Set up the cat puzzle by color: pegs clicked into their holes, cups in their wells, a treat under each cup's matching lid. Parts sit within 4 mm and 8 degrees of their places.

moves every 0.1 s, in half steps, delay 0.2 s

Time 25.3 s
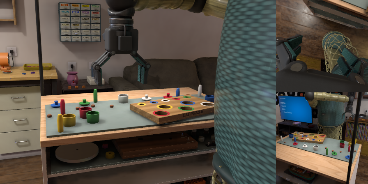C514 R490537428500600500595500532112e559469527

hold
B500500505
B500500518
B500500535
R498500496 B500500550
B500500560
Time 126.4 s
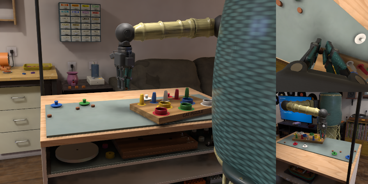C514 R489563545499600500582500557017e606495577

R606500467
R604504468e590506502
R596520471e583516499
R585536475e574520498
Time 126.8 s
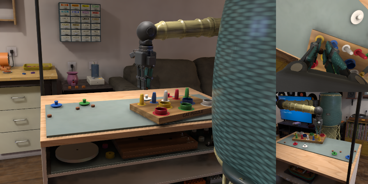C514 R513561538499600500582501557017e626494579

R552540483
R521536491
R503522498
R500506500
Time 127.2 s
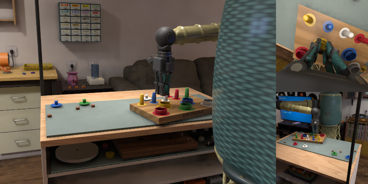C514 R530567533499600500582501557017e641498578

R502500499
hold
hold
R497500500
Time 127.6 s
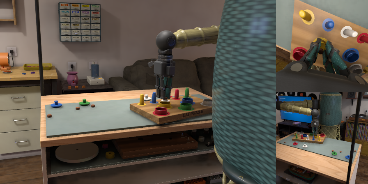C514 R531570533500600500582500557017e642499578

hold
R496500498
hold
hold
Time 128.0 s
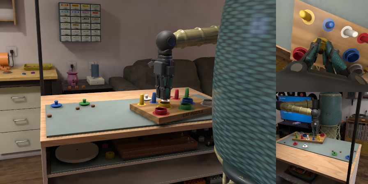C514 R531570533500600500582500557017e641499578

R500498500
hold
R500504500
R500514500
R500518500
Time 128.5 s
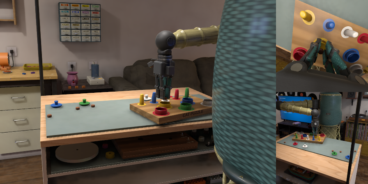C514 R530570533500600500582500557017e641499578

R499516498
R499510498
R500506500
R500502500500500500526
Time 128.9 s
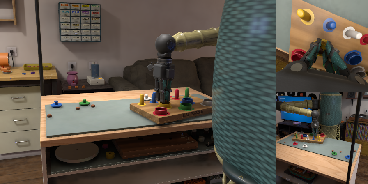C514 R530574533500600500582500557017e641500578

hold
hold
hold
hold
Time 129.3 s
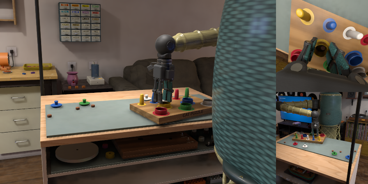C514 R530574533500600500582500557043e641501578

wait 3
R502500499
hold
R502500499
hold
hold
R507484490500500500523
R514472479e506494498
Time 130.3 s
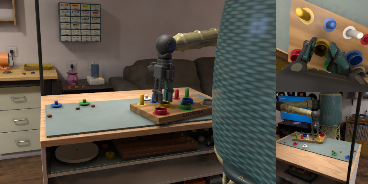C514 R531574533500600500582500557043e641501578

R509480483
R502494493
hold
hold
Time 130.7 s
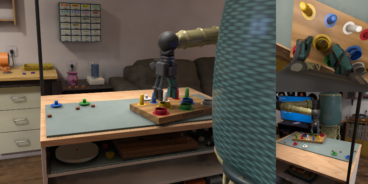C514 R533571530500600500582500557066e642500578

R500498500
hold
hold
hold
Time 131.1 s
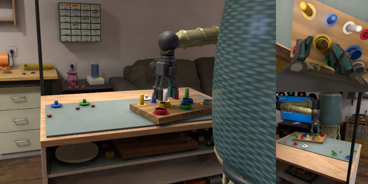C514 R533570530500600500582500557066e642500578

R502512499
R502526499
R500534500
R499532498
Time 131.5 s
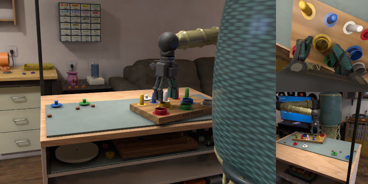C514 R533572530500600500582500557066e642500578

R500522497
R500510500
R500504500
hold
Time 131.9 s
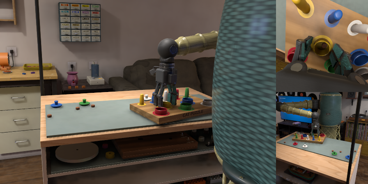C514 R533578529500600500582500557066e642503578

R499500498500500500471
hold
R500498500
hold
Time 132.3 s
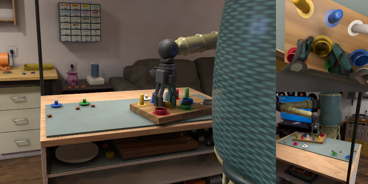C514 R533579530500600500582500557054e642503578

hold
hold
R499480498
R499460498e502486503
R499452498
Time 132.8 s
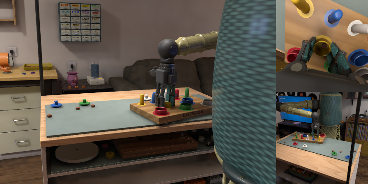C514 R533578530500600499582500557047e642503578

R500458500
R497476500
R497492500
hold
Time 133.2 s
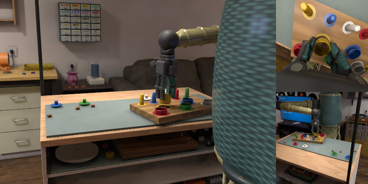C514 R533569530500600500582501557047e642499578

hold
R498500497508500494500
R496500495513500487500
R492500493516500485500
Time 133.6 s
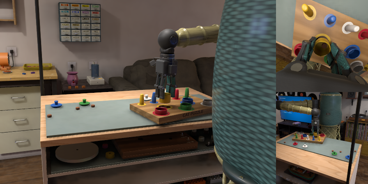C514 R533568530500600500582500557047e642498578

R495500494518500484500
R496500495516500485500
R496500495513500487500e450494498
R496500495
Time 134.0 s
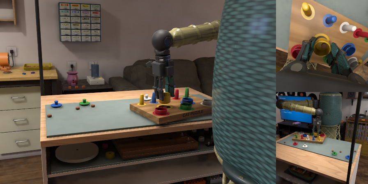C514 R532569529512599513581483556047e631494579

hold
R501498502495500504500
R502498503490500510500
R505500504485500514500
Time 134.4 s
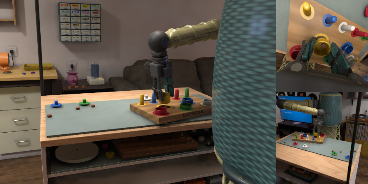C514 R531569528515597517580478555047e624494578

R506500505482500516500
R505498506482500516500
R504498505485500514500
R502500503492500509500
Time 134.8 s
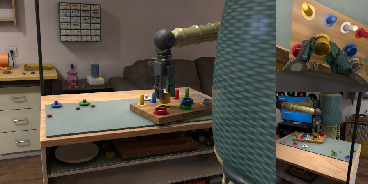C514 R532569529505600505582493557047e635496579

R503500500
hold
hold
R498500497507500492500
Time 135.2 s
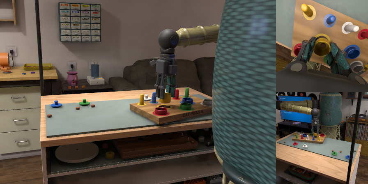C514 R533568530500600500582500557047e642498578

R494500495513500487500
R491500492518500484500e437488503
R494500492518500484500
R495500494517500487500
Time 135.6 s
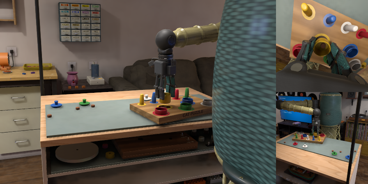C514 R532569529506600506582492557047e637496578

R494500495514500489500
R496500495507500492500
hold
R501498502494500505500
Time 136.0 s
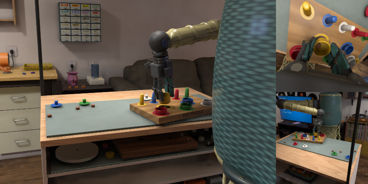C514 R531569528515597517580477555047e625494578

R504498505489500511500
R505498506485500514500
R506498505484500515500
R505500504482500516500
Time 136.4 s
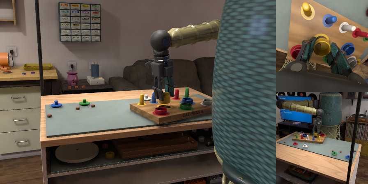C514 R531569529511599512581484556047e628494579

R504500505484500515500
hold
R501498502497500502500
hold
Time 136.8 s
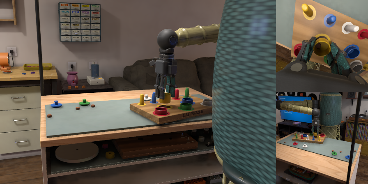C514 R532568530500600500582500557047e641497578

hold
R503502500495500506500e520516497
R504502502487500513500
R505500504484500515500
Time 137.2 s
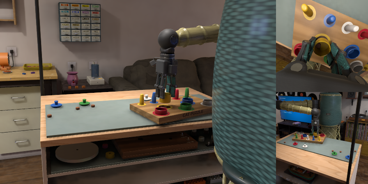C514 R533568530499600499582501557047e642498578

R504498505484500515500
R502500503485500514500
R502502503487500513500
R502502503
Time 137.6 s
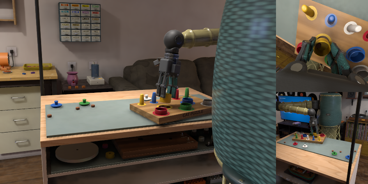C514 R533569531488599487581517556047e653502577

hold
R499498498504500495500
R496498495510500490500
R495498494515500486500
